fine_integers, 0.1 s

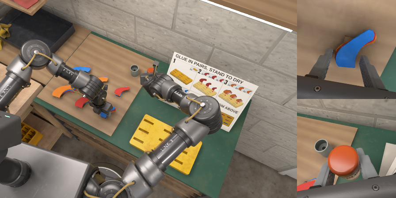R 680 -198 159, 72 25 -64, 33 -94 0, 39. L 440 -8 40, 0 0 -100, -19 -98 0, 52. Base. Camera 75 -356 1116, 43 12 -90, 29 -96 1
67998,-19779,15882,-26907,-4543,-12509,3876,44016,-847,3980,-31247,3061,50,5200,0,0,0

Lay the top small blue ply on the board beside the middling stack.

67986,-19776,15909,-26906,-4541,-12511,2890,44034,-860,3963,-31248,3056,49,3300,-4,0,1
